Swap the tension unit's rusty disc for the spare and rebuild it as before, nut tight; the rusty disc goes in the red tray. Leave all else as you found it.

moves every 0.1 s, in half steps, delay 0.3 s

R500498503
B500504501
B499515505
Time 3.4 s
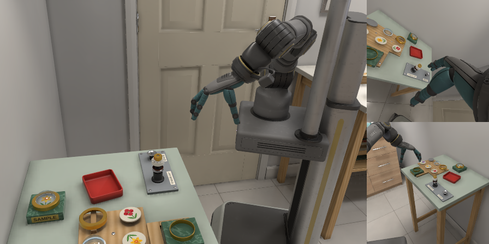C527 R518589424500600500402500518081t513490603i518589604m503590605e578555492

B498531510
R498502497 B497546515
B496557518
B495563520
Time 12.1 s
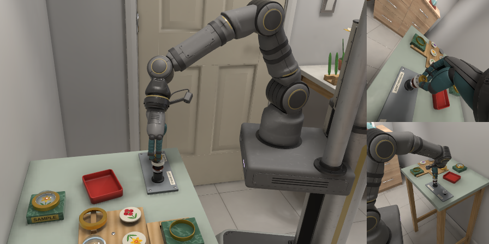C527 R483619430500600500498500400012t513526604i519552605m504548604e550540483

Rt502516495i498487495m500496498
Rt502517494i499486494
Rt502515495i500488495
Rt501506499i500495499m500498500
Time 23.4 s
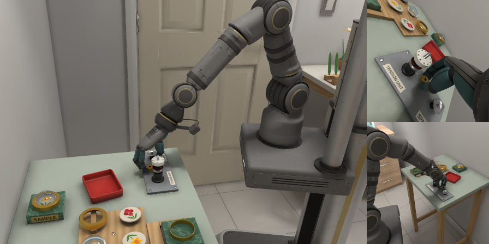C527 R478635439500600500414500449016t513525604i517554605m503553604e554539481

R501494502t500497500i500503500m500504500
R501474502t500496500i500504500m500505500
R500448503t500496500i500504500
R498422501m500503501
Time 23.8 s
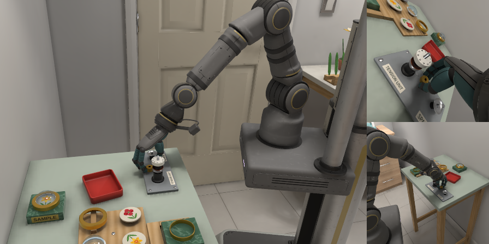C527 R478635439500600500413500450019t513523604i517556605m503554604e554539481

R498410501
R500414503
R500426503
R500452503
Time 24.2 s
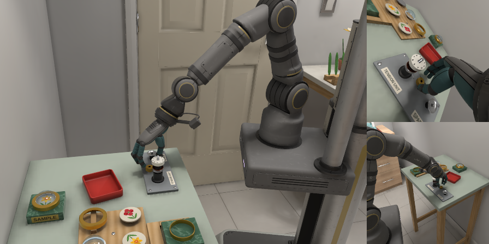C527 R478629439500600500413500450028t513519604i517560605m503559605e558537481

hold
hold
hold
hold
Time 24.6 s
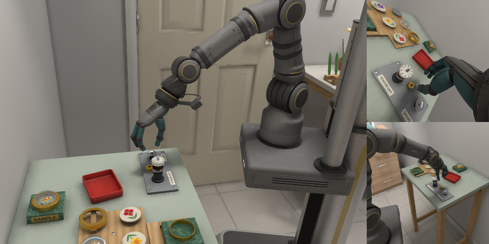C527 R478616439500600500413500450029t513519604i517560605m503560605e563535484

Rt500498501i500502501
Rt500493502i499509502m500493495
Rt500483501i498518501m501483482
Rt500477499i496523498m502478467
Rt500478498i496519497m502485464
Rm501494477
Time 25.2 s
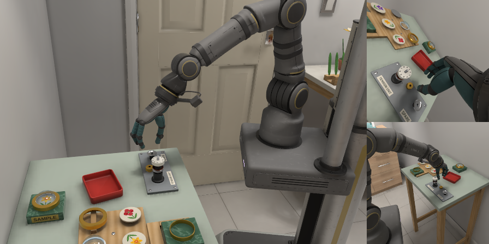C527 R478615439500600500413500450033t512516605i517564606m503558604e564535484

hold
Rm500500497
hold
R502494499500492500500t500506501i500495501
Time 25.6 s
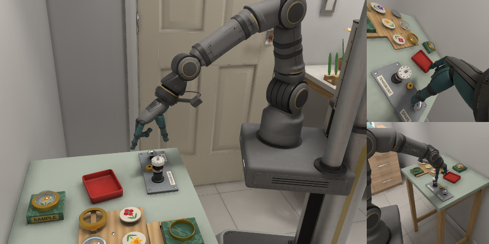C527 R478615439500600500413500450059t512491604i513588604m505537566e564535484

R507484490500482500500t500510499i500490499
R511478482499470498500t500513494i500489495
R516482475499462498500t500514487i500488488
R518490471497454500500t500510488i500489488
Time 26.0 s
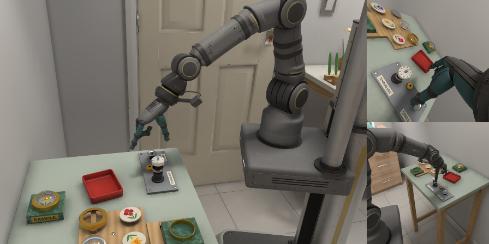C527 R478615439500600500414500450058t512491603i513587604m505537563e564535484

R521498469497452500500t500504497i500497498
R520508470496454498500t500503500i500498501m500500498
R518524474498460497500t500503498i500498498m500500499e479508486
R512542483498472497500t500501498i500499498
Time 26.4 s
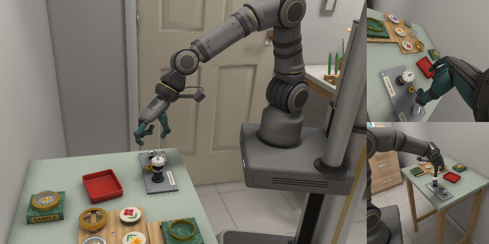C527 R480613435501600500424500435033t513508594i513570594m505537563e563535485

R506556491499484498500t500503499i500498499m500500498
R502558499t500500499i500501498m500500501
R498552501499498498500t500502499i500502500
R500540503t500504498i500499499m500499500
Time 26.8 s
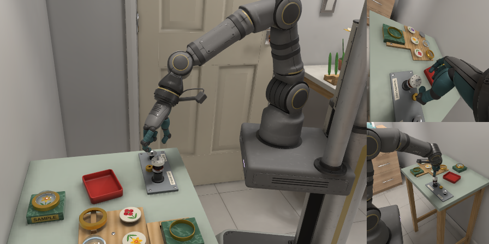C527 R483616431502600499442500419028t513512592i513568593m505537562e560536483

Rt501505499i501495498m500500497
hold
Rt500497500i500500499m500500502
Ri500502501m500500503
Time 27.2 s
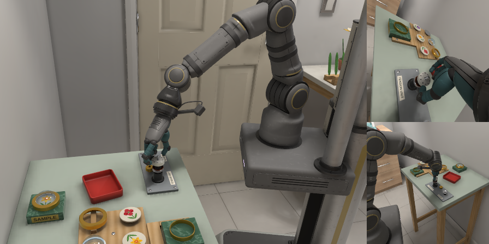C527 R483624430503600498444500417027t513514591i513569593m505537562e556538482

hold
Rt500501500i500497500
R500500500t501507500i501491500
R500502500t501506501i500498500
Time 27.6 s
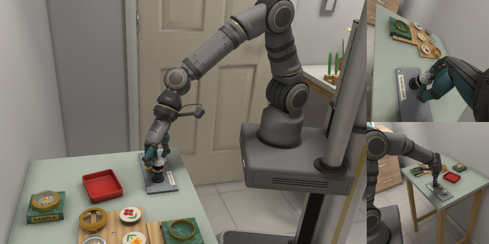C527 R483626430503600498444500417024t513514590i513566591m505536562e555538481

Rt500502499i500498499m500500499
R500502500t499496500i500499500m499500500
R500500500t499498499i500496499m500500499
Rt500501500i501495499m500500497
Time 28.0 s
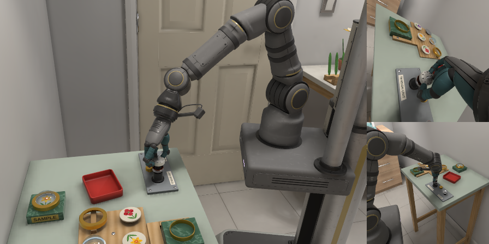C527 R483626430503600498444500417018t514518591i514561591m505537562e555538481

hold
Rt501503500i501496500m500500497
Ri500496499m500500497
R500496503t500503499i500495499
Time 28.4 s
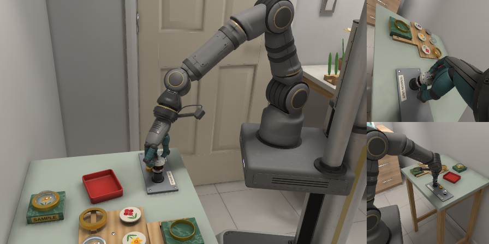C527 R483626430503600498444500417019t513517590i514559591m505537560e555538481

R500486503m500500497
R500474503
R498462501m500500498
R502458499
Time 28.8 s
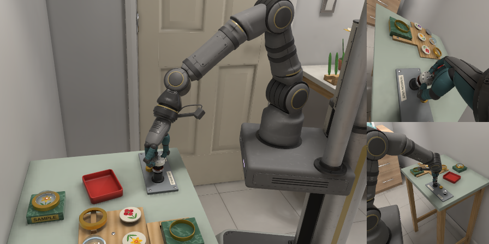C527 R484626430503600498444500417017t514518590i514558591m505537557e555538481

R506456485500510500500
R516460468500522500500
R524472449500534500500
R529484435500542500500
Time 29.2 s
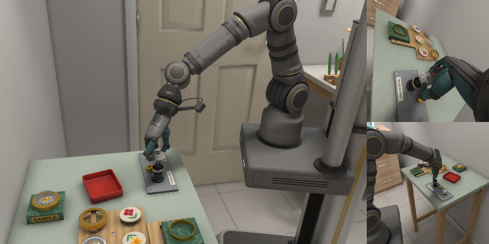C527 R484620430503600498444500417017t514518590i514559591m505537555e557537482

R531496429500546500500
R532506426500546500500
R531532431498542501500
R525560443498536501500
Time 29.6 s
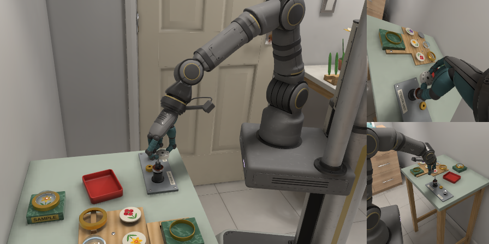C527 R487616422503600498430501428017t514518590i514559591m505537555e562536481

R518588464498526501500
R508602481
R504598495
R500584500
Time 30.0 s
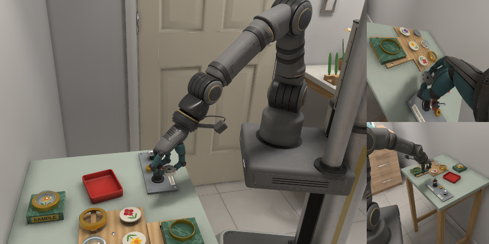C527 R492622411502600498416500446017t514518590i514559591m505537555e565537474

R500560503
R500540503
R498520504
R500508503
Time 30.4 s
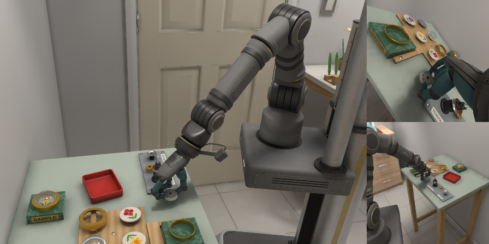C527 R493637409502600497414500449017t514518590i514559591m505537555e562541465

R500502503
hold
hold
Rt499501500i500497499
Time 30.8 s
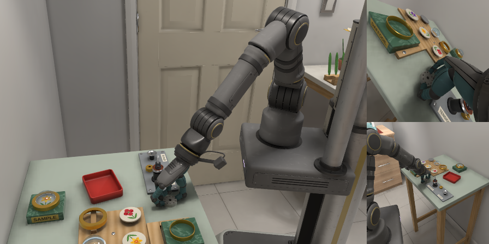C527 R493641409502600497414500450017t514518590i514559591m505537555e560543463

Rt500499500i500499500
Ri500501500
Rt500498500i500502500
Rt500498500i500503500
R498496501t500497500i500503500
R498472501i499503500
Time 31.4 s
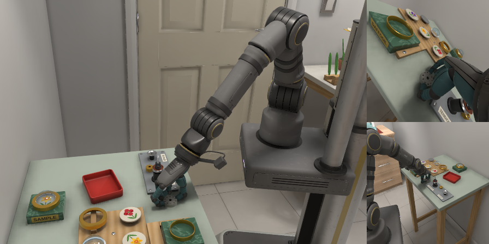C527 R493641409501600497414500449018t514517591i514559592m505537555e560543463

R498444501i499503500
R500412503m500500503
R498392507500498500500i500501500m500500505
R492388519500490500500t500501500m500500505
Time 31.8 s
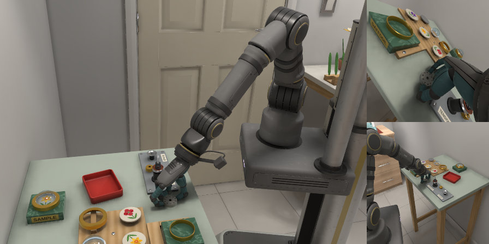C527 R493640409502600497414500450023t514514591i514562591m505537555e561543463

R484398535500480500500m500500505
R474428555499468498500
R468458567499458498500
R464484575499452498500
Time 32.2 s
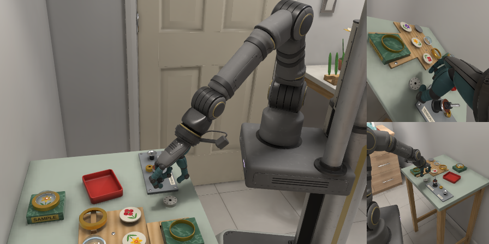C527 R492625410501600497414500448024t514514591i513564591m505537559e565538470

R464496575500450500500
R466510568498456501500
R471524557498462501500
R482544539500476500500e468510497
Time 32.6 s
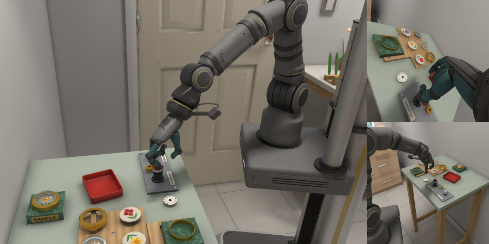C527 R488616419503600497426500433023t514515591i513564591m505537562e563536480

R490556523
R497558510
R500550503
R498532501
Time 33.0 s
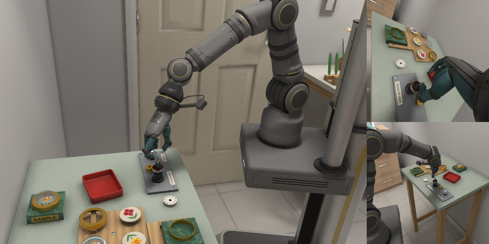C527 R483619429503600497442500418023t514515591i513564591m505537562e558537483

hold
hold
hold
hold
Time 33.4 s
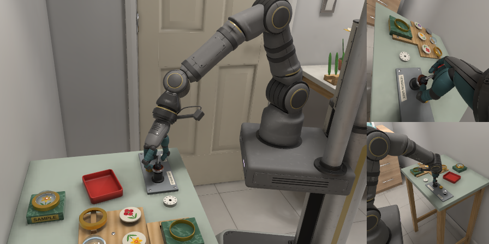C527 R483628430503600498444500417023t514515591i513564591m505537562e554538482

Rt500504500i500495500
hold
Rt500504500i501495500
Ri500495500
Rt500502500i500495500
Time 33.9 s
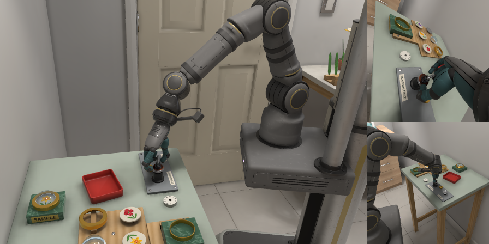C527 R483628430503600498444500417020t514516591i514562591m505537562e553539481

Rt501502500i501495500
Rt501503500i501495500
Rt501504500i501495500
Rt500504500i500495500
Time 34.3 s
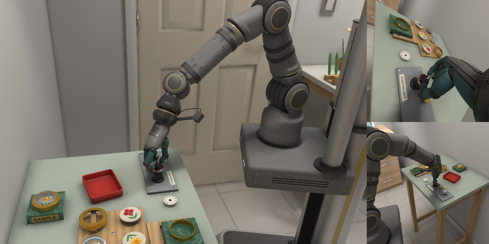C527 R483628430503600498444500417014t514520591i514556592m505537562e553539481

Rt500504500i500495500
Rt500503500
Rt500499499i500499499
Rt500501498i501497498m500500499
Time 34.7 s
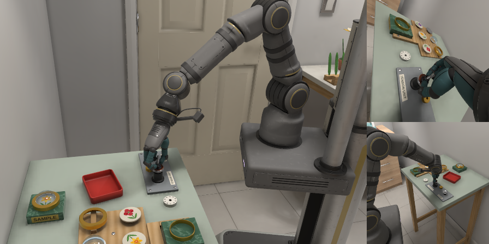C527 R483628430503600498444500417007t515524591i515550592m505537562e553539481

R501500502m500500497
Rt500503499
R501496502m500500497
R500486503i500497499m500500497
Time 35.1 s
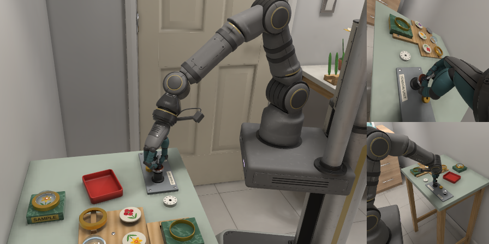C527 R483628430503600498444500417005t515524590i516548591m505536561e553539481

R500474503
R498462501m500500498
R498458501t501502499
R498454501
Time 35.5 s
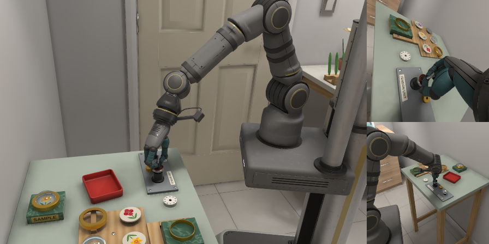C527 R483628430503600498444500417004t514526590i516548591m505537557e554538482

R497454502
R483456510500506500500
R463460518500514500500
R436470531500524500500
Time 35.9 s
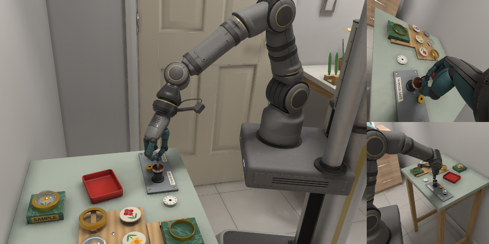C527 R483621430503600498444500417004t515526590i515548591m505537556e556537482

R413484541500534500500
R393496551500542500500
R384510555500546500500
R384530555500546500500
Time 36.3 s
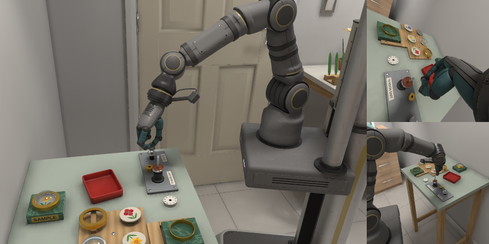C527 R477615433503600498438500422004t515526590i515548591m505537556e557537483

R395556550500542503500
R419582539500532503500
R447600525500520503500
R474602515500510500500e453540488
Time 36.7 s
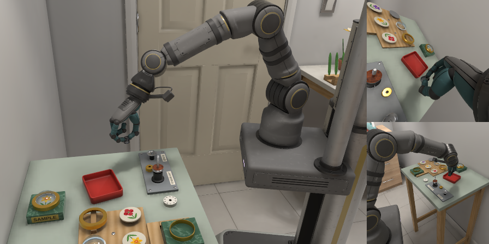C527 R459617441503600497420501439004t515526590i515548591m505537556e549541480

R490590507
R498566504
R500544503
R500524503
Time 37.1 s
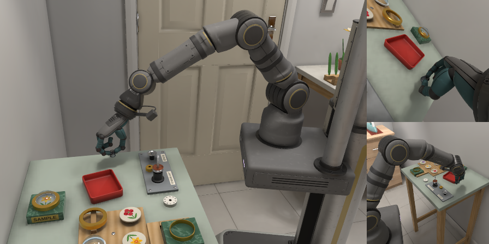C527 R450632445502600497414500449004t515526590i515548591m505537556e539548478

R500510500
hold
hold
hold
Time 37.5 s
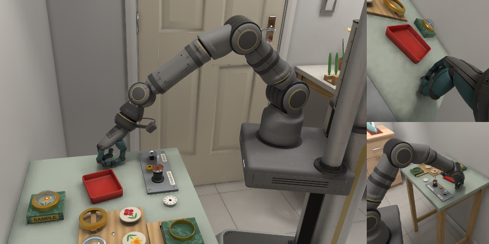C527 R450640445502600497414501450004t515526590i515548591m505537556e535551477

hold
Rt500501500i500499500
Rt500499500i500501500
Rt500498500
Rt500498500i500502500
R500494503t500497500i500503500
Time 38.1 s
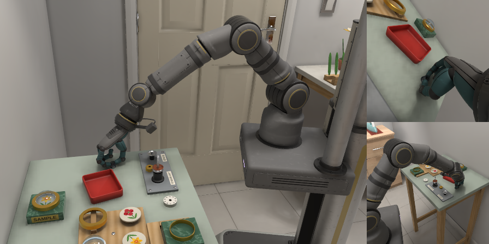C527 R450640445502600497414500449004t515525590i515548592m505537556e535552477

R500470503t499495500i499507500m500500501
R501440502t498490500i498513500m500500503
R512406496500496500500i498512500m500500505
R527388489500490500500t499495500
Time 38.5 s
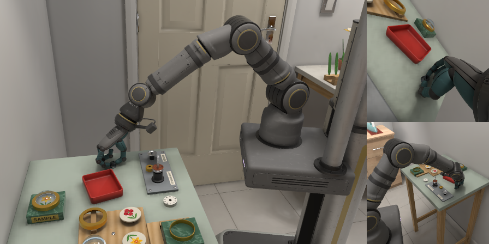C527 R450639445502600497414500449009t515522590i515551592m505537556e535552477

R556392478500480500500t500499500m500500503
R583412464500468500500
R608444453500458500500m500500501
R621470448500452500500
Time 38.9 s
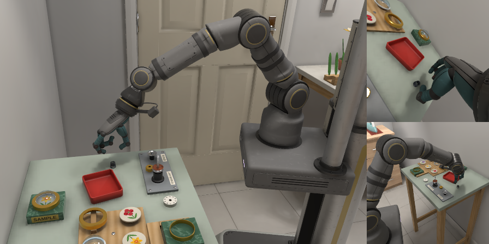C527 R452625444502600497415500447024t513514590i513564592m505536561e541547477

R619488448500454500500
R608500453500458500500
R583518464499466498500
R559536475499476498500
